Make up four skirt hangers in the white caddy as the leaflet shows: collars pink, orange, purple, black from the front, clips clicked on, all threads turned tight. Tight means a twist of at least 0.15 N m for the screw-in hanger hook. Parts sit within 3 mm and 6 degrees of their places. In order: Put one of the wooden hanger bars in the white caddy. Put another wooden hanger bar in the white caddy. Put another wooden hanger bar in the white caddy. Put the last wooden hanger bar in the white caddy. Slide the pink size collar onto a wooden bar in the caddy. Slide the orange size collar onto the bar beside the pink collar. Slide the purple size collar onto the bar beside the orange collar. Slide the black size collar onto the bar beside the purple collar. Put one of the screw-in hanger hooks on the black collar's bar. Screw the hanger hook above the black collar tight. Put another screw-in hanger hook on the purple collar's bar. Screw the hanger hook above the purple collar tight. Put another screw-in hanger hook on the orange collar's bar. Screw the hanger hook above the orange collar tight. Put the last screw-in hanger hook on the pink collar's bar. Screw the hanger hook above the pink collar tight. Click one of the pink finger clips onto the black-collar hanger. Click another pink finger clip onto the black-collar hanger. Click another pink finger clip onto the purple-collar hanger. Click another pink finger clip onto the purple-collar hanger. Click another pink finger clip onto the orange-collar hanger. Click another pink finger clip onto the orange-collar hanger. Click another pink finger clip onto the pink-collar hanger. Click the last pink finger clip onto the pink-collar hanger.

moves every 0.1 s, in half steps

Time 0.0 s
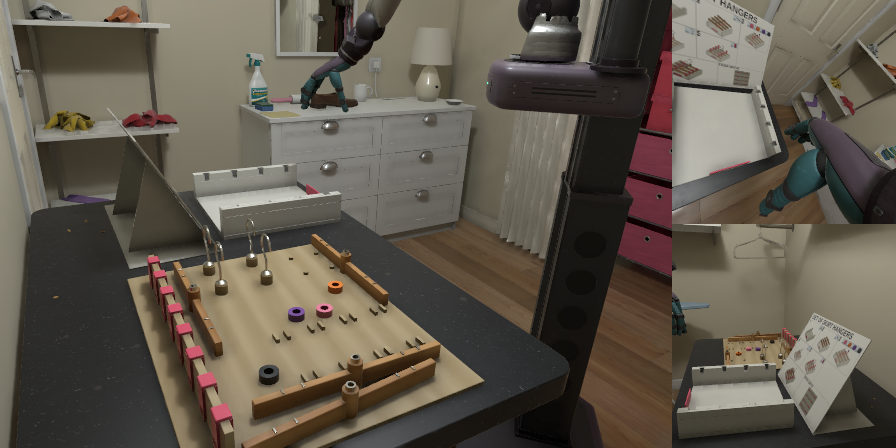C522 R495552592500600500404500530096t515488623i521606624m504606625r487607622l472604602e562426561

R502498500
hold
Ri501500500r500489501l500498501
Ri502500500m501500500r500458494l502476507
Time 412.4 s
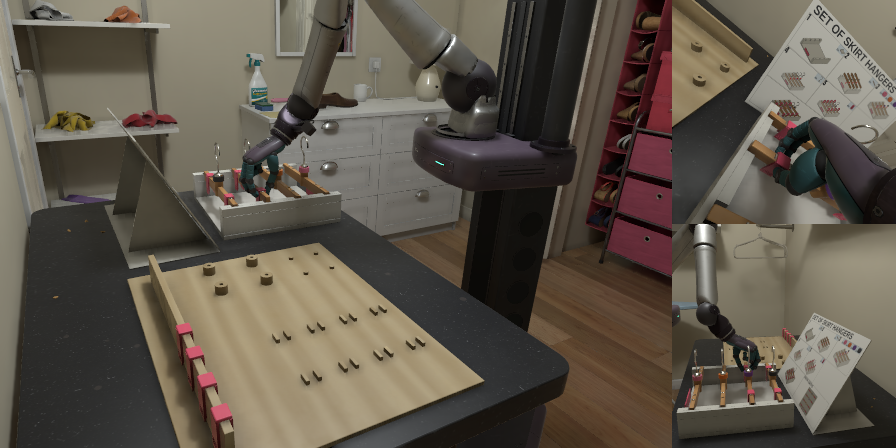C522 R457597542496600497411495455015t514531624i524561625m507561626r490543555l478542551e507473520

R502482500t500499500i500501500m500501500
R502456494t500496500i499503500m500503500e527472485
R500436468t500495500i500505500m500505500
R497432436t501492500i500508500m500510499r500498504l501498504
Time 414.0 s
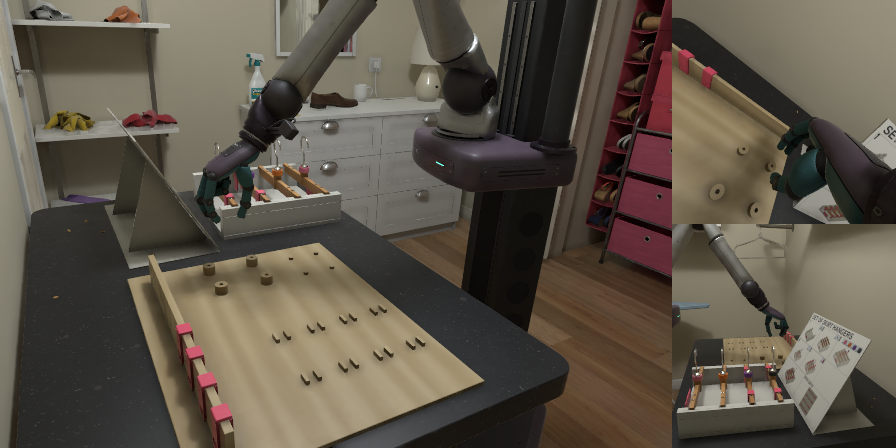C522 R452584464499600499411498454034t514522624i523571625m507572625r490540566l479539559e529462492

R494504380e487522477
R493500400e505526448
R494500418e526532421
R496500428e539536410
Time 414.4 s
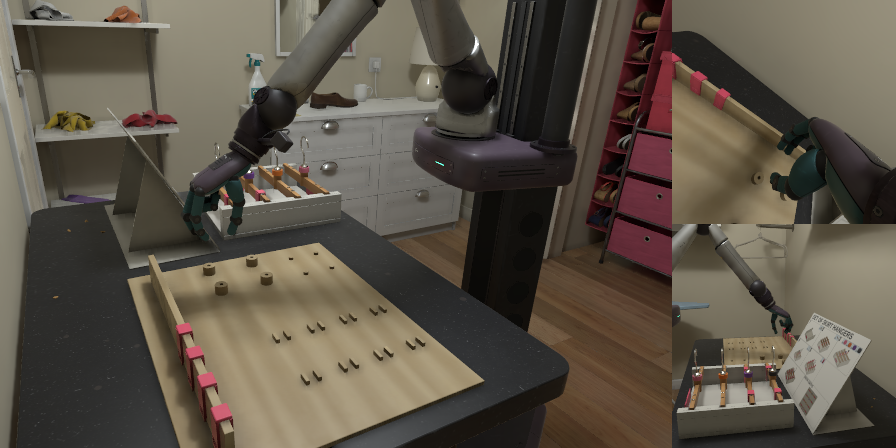C522 R451585447499600499412498453034t514522624i523571625m507572625r490540566l479539559e529466484

R496502416e547550397
R492506390500500500500e558574379
R491510362
R492514346502500500500
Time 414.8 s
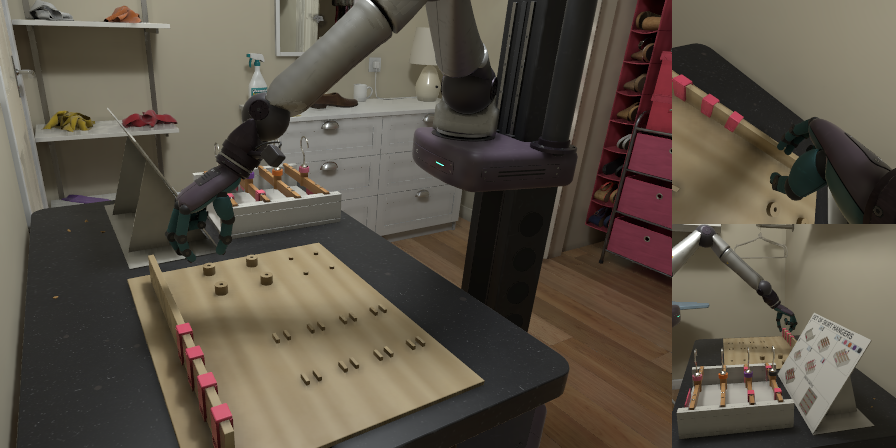C522 R450586428499600499412499452034t514522624i523571625m507572625r490540566l479539559e538477465

R492518348
R493524360
R494532386
R498538420
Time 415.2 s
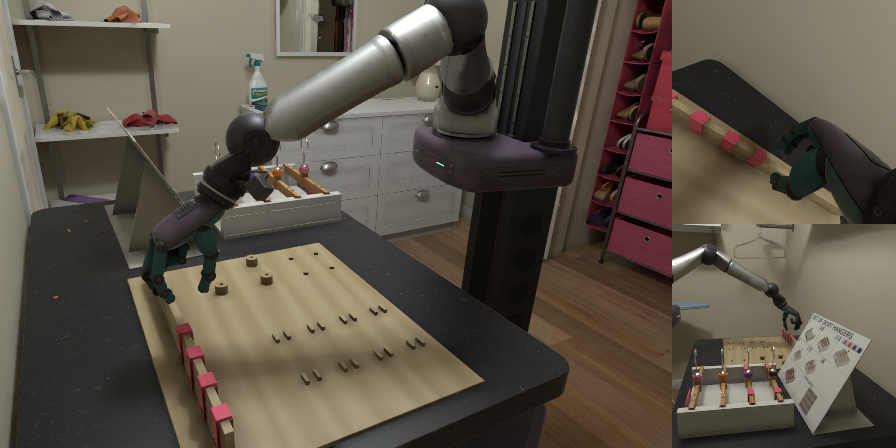C522 R448591405499600500412500453034t514522624i523571625m507572625r490540566l479539559e545497450

R500534454
R501522480498500500500
hold
hold
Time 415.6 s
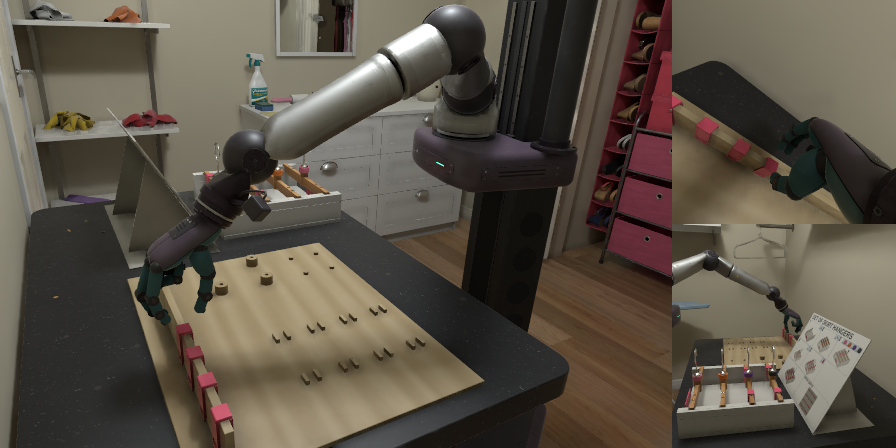C522 R448595400500600500412500453034t514522624i523571625m507572625r490540566l479539559e544503448

hold
hold
hold
R500496504
hold
R500496504
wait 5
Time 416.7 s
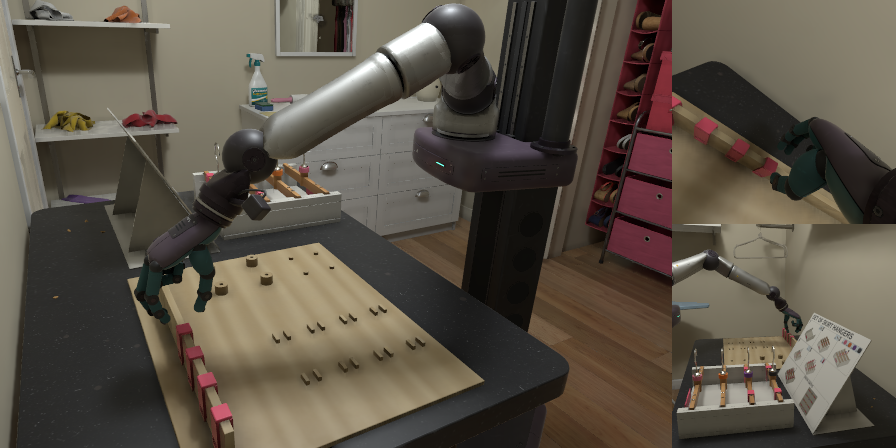C522 R448595401499600500412499453034t514522624i523571625m507572625r490540566l479539559e544503448

R502516502
R504536504e496528492
R504550504
R502548502500500500500
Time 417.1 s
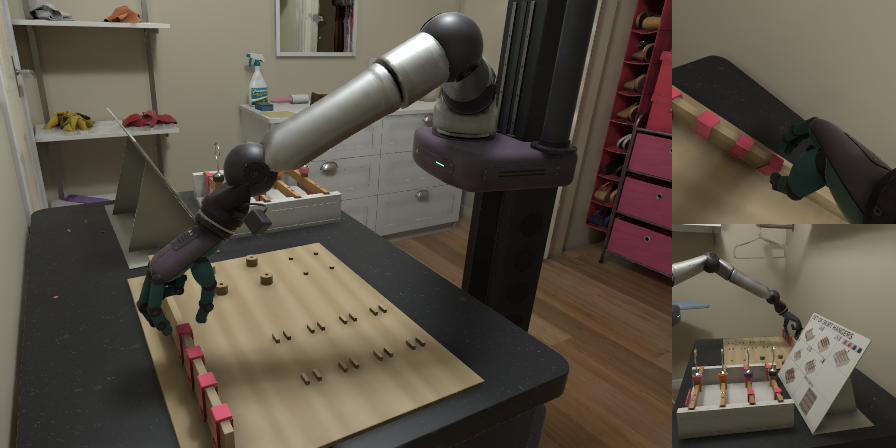C522 R448601401500600500412499453034t514522624i523571625m507572625r490540566l479539559e544506447

R502532502
hold
R502502504500500500500
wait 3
Rt501504500i500497500m500495500
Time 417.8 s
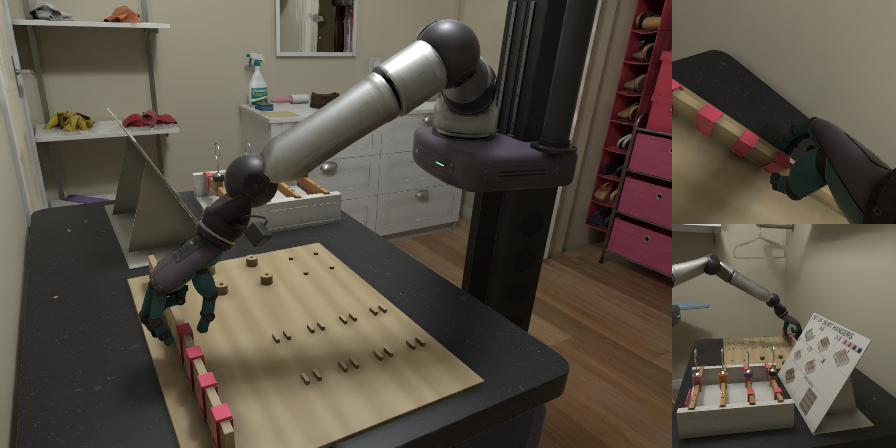C522 R448604401500600500412500453034t514522624i523571625m507572625r490540566l479539559e543509447

hold
Ri500497501m500495500
Rt500503501i500497501m500495500
Ri500496500m500495500
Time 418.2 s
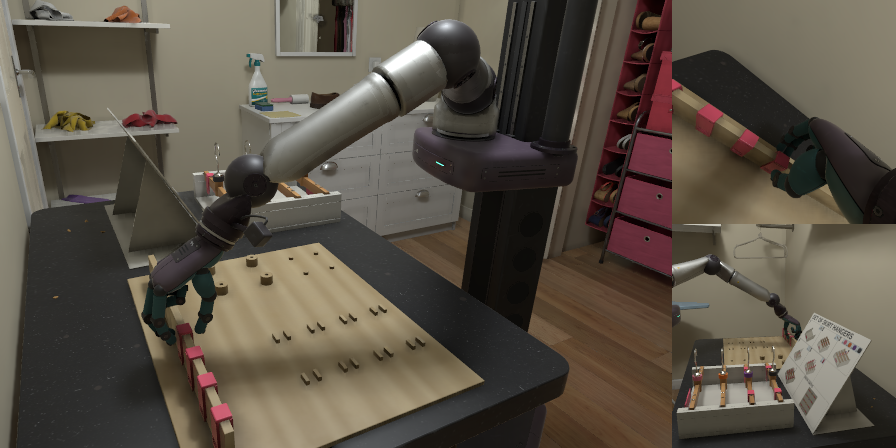C522 R448604401500600500412500453026t515526624i523568626m507566625r490540566l479539559e543509447

Rt500504500i500494500m500495500
Rt500506500i500494500m500495500
Rt500506500i500495500m499500500
Rt500505500i500499500
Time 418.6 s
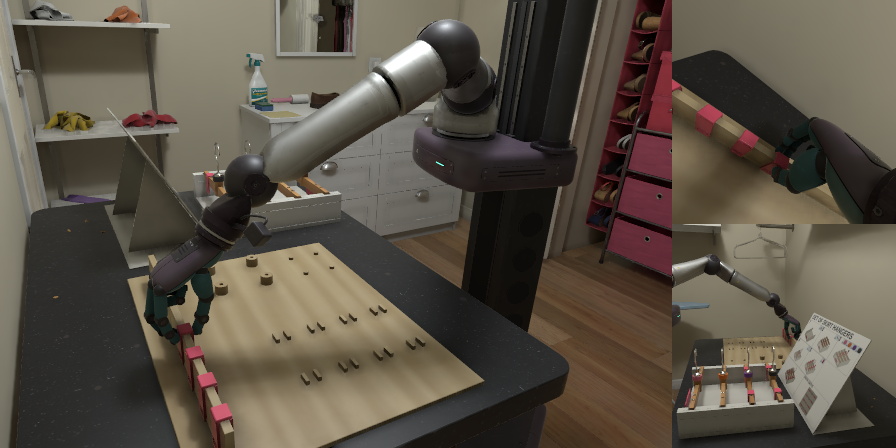C522 R448603401500600500412500453017t515530625i524562626m507562626r490540566l479539559e543509447

Rt500506498i500496499m499495498r500500499
Rt501511496i499492498m500491497r500500497l501501498
Rt501516494i499489496m500489495
Rm500490496r500500497l501500497
R502498502r500500497l501500497
Ri498491497
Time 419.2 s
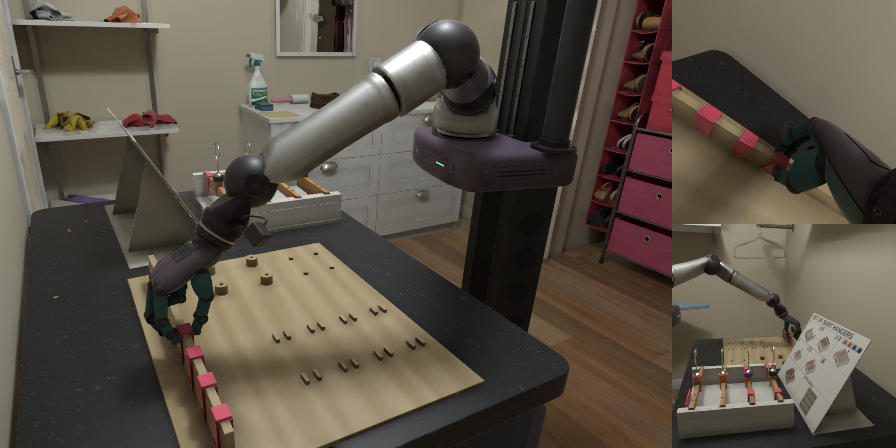C522 R448604401500600500412500453014t515532624i524561625m507561625r490540562l479539556e543509447

Rr500500497l500500498
Rr500501497l500500498
hold
R502496502r500501497l500501498
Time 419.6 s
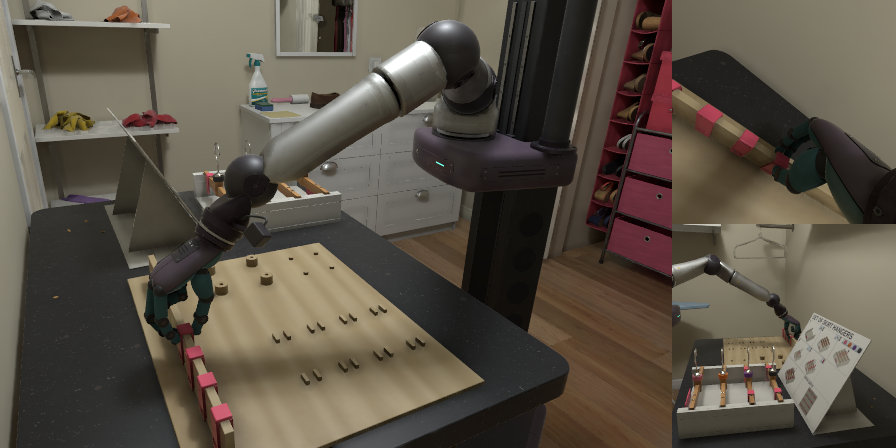C522 R448604401500600500412500453014t515532624i524561625m507561625r490541559l479539553e543509447

R502482502
R502464502
R502436504r500501499l500501499
R502412504
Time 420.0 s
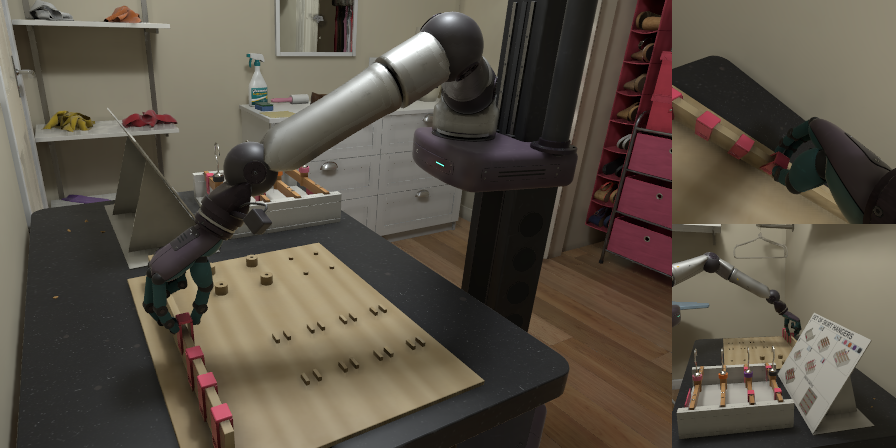C522 R448597401500600500412500453014t515532624i524561625m507561625r490541557l478541552e544506447

R503378510e525438511
R501354522t502516495r499501499l500501499e529424518
R502342544e530410528
R502348570e528402541
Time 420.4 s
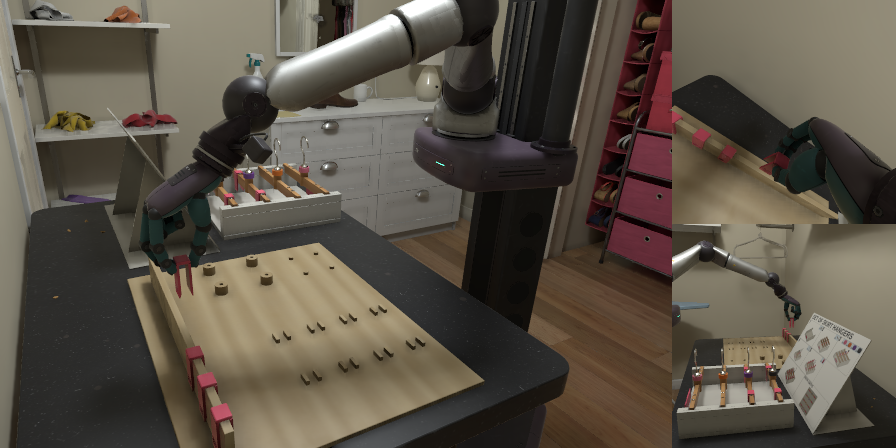C522 R448574405499600500412499453014t515531624i524561625m507561625r490542556l478542551e548493450

R503364598e525396551
R507384622e521396561
R508406642
R508426654
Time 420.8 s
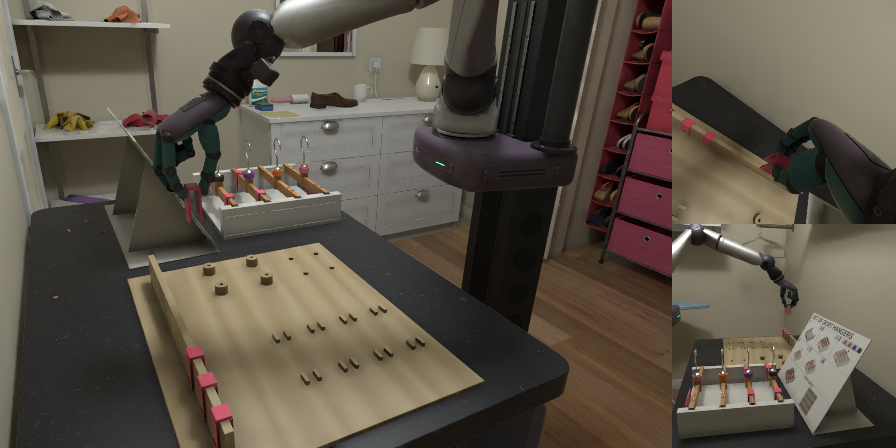C522 R449555425499600500412499453014t515531624i524561625m507561625r489542556l478542551e552475460

R507442662
R507454666e502422584
R507464670502502500500
R507470670
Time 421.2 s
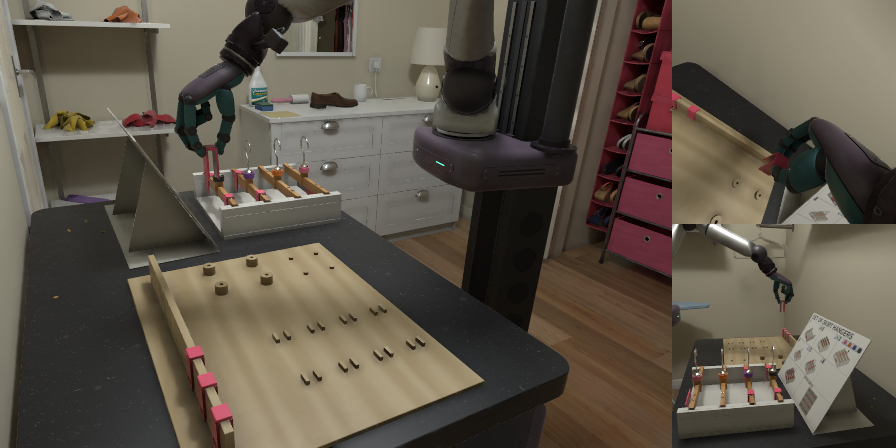C522 R450547453499600500412499453014t516531624i524561625m507561625r489542556l478542551e553460475

R507478670
R507482672e491456585
R507486672e488464579
R509490672e486472573
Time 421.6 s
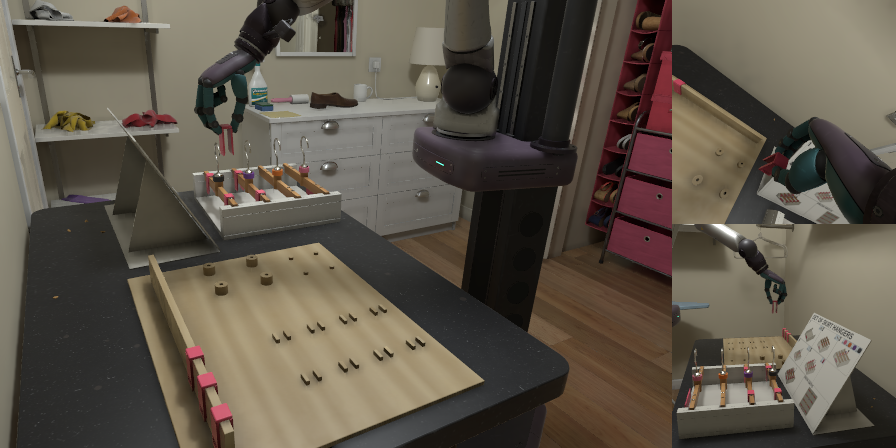C522 R450544481499600500411499453014t516531624i524561625m507561625r489542556l478542551e551452490

R509494672500502500500e482480567
R509498674e475486559
R507500674e469494554
R507502672e459500548
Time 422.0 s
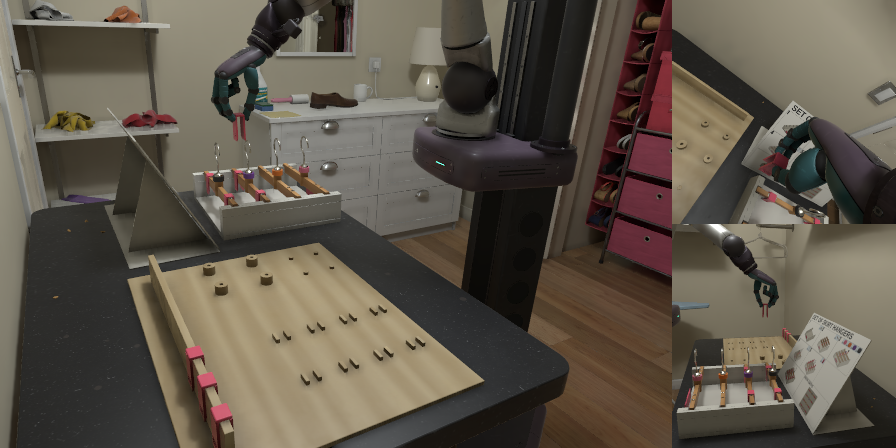C522 R451544510499600500411499454014t516531624i524561625m507561625r489542556l478542551e548449501

R507508672e450508545
R507510672e440514543
R507514672500502500500t500517494m499492497r500501500e430520548
R507518672e423526552
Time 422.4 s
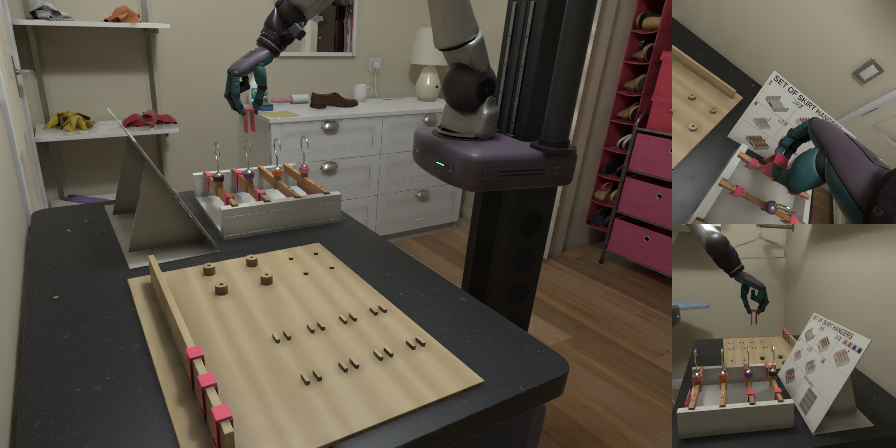C522 R452546539499600500411499454014t515531624i524561625m506561625r490543556l478542551e538451509

R509526670e417534561
R509532670e414542569
R507542666e412550579
R507554662e415560589
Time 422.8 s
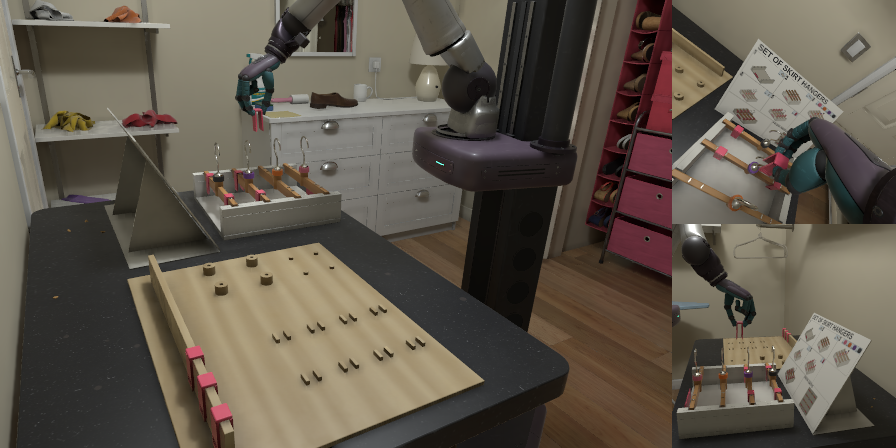C522 R453552567499600500411499455014t515531624i524561625m506561626r490543556l478542551e524457520

R508572652e417568597
R507590638e425576598
R508610610500502502500e433580590
R506622580
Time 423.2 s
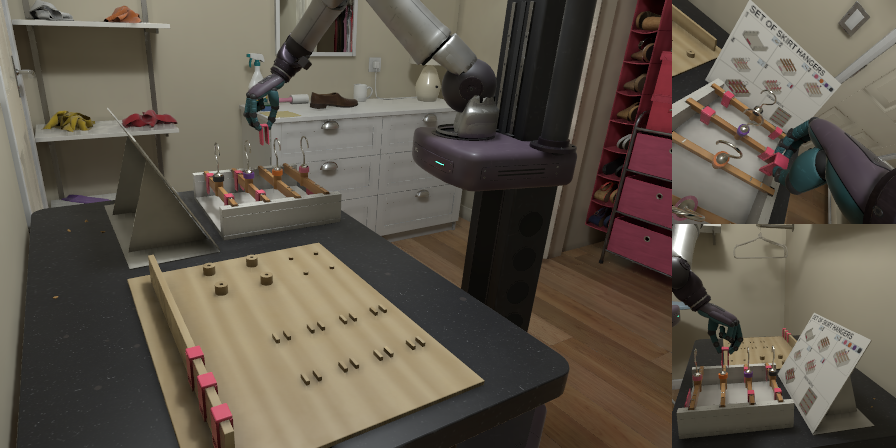C522 R453568590499600500411499455014t515531624i524561625m506561626r490543556l478542551e510469536

R505614548
R503594522
R502558508
hold
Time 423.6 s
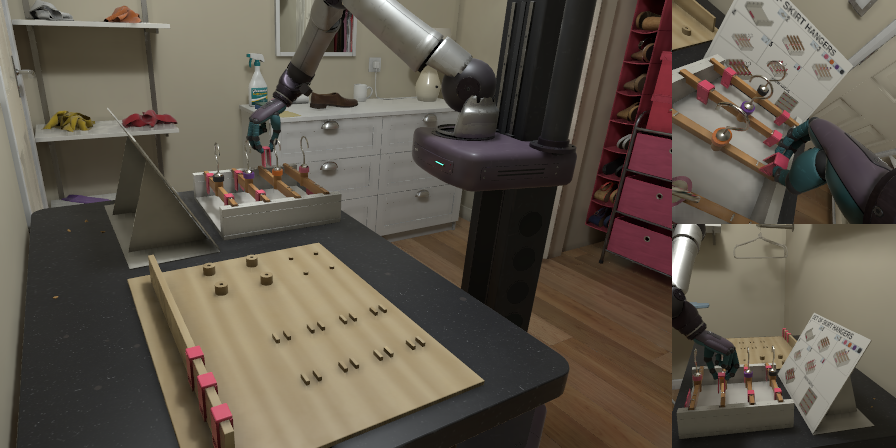C522 R453583594499600500410499455014t515531624i524561625m506561626r490543556l478542551e504479544

R502506500502500500500
hold
Rt502516495
hold
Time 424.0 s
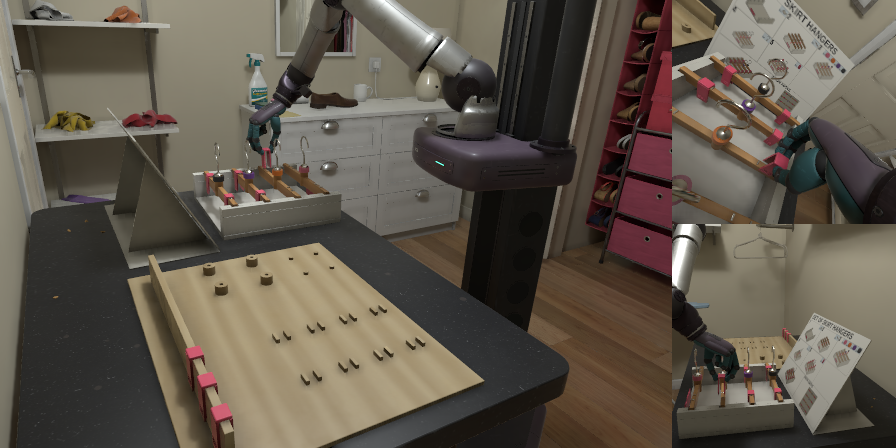C522 R453583594499600500410500455014t515531624i524561625m506561626r490543556l478542551e504480544

hold
R502498498
R504498496
hold
R504498496
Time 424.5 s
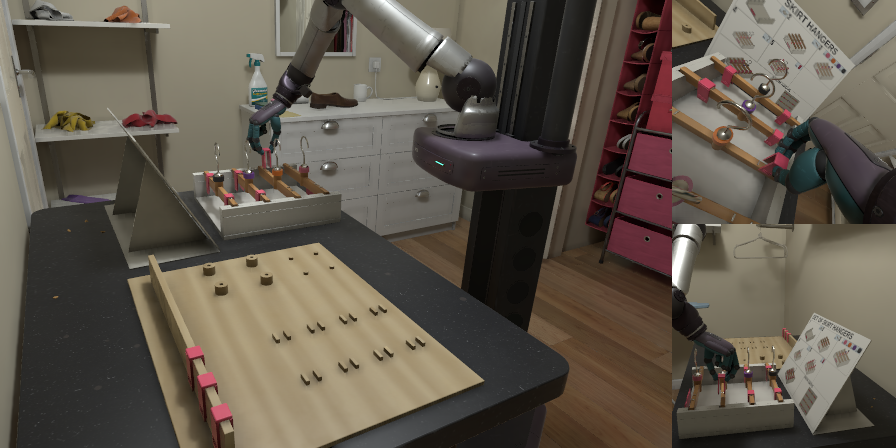C522 R454583594499600500410500455014t515531624i524561625m506561626r490543556l478542551e504479544

hold
hold
hold
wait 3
R500504500498500504500
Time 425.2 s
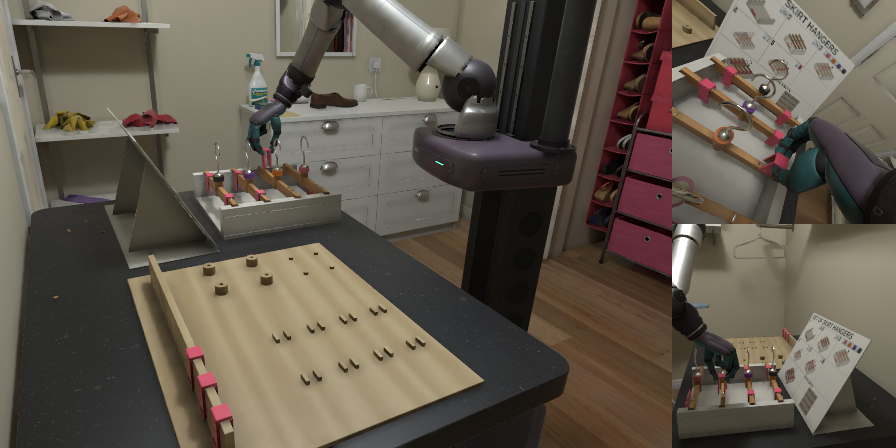C522 R454583594499600500410499455014t515531624i524561625m506561626r490543556l478542551e504479544

R500508500498502508500
R500514500
R502516500
R500522498
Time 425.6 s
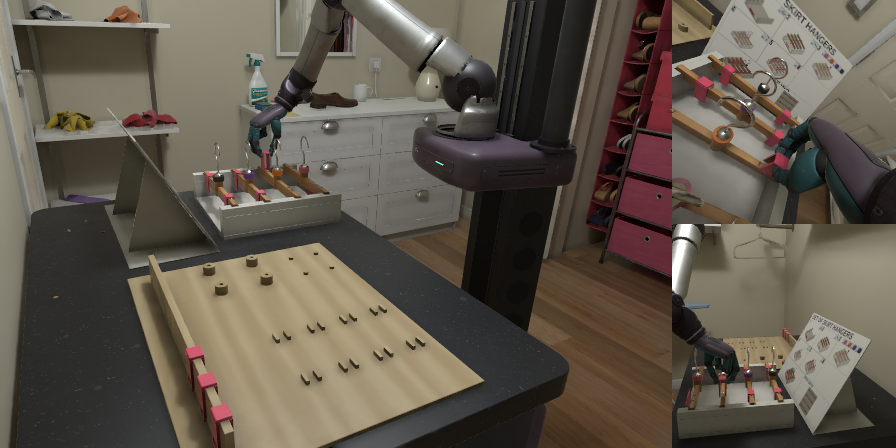C522 R453586594496600500410496456014t515531624i524561625m506561626r490543556l478542551e504480546

R502528498e486522505
R502538498
R502544500
R502544500
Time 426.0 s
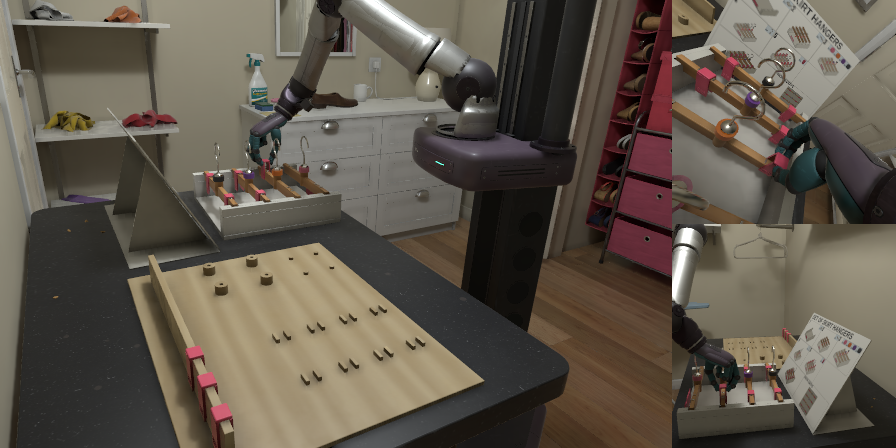C522 R453592594496600500410496456014t515531624i524561625m506561626r490543556l478542551e502484547

R502538502
R502528500
R502518500
R502510498
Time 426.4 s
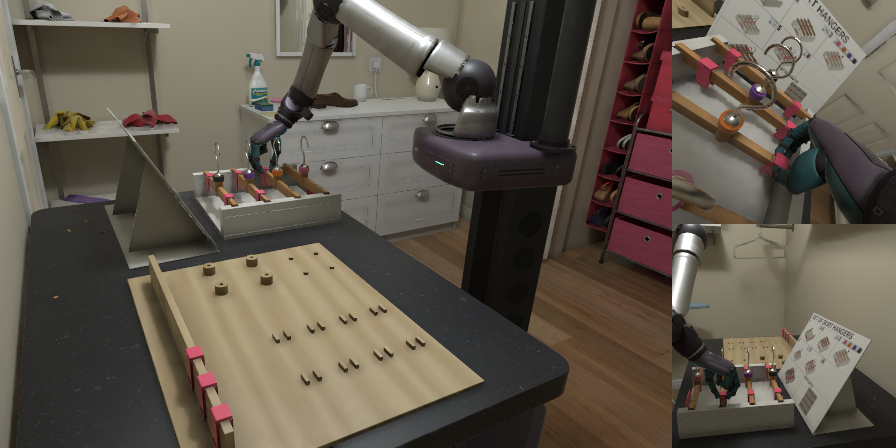C522 R453597594496600500410496456014t515531624i524561625m506561626r490543556l478542551e500487549

R504506496
R502506496
R502510498
R502516500
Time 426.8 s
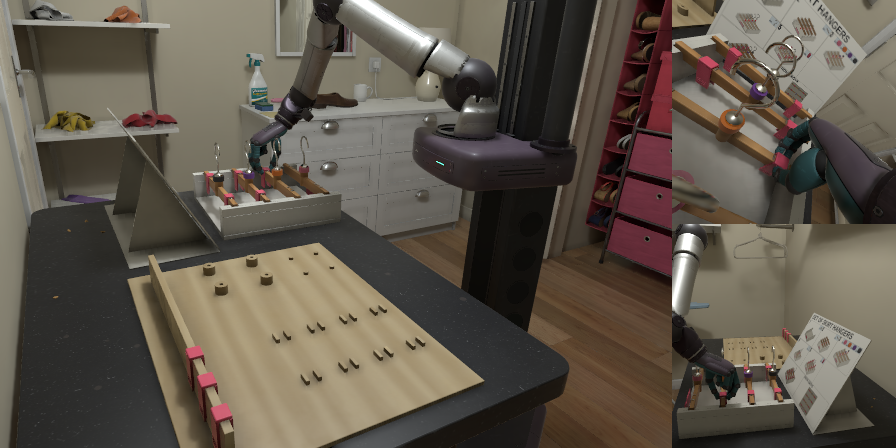C522 R453598594496600500410496456014t515531624i523560625m506561625r490543556l478542551e500487549

R502522500
R502522500
hold
R502508498
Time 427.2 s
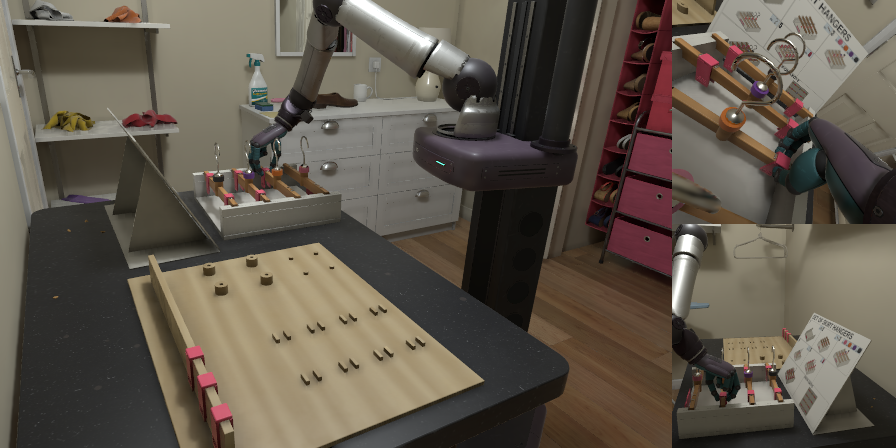C522 R453599594495600500410496456014t515531624i523560625m506560625r490543556l478542551e500488549

R504498498
R504490498
R502486500
R502486500
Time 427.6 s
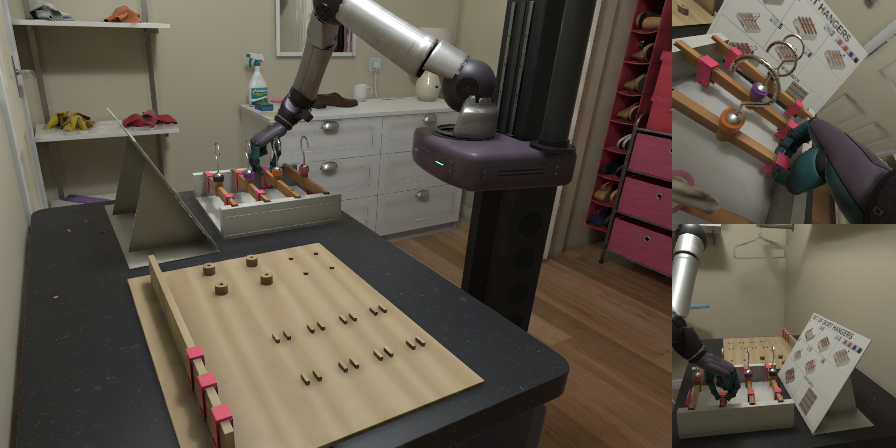C522 R453598594496600500410496456015t515531624i523560625m506561625r490543556l478542551e500488549

hold
hold
hold
R502502498t502513496i499493498m500494498
Rt500504499i500498499m500498499
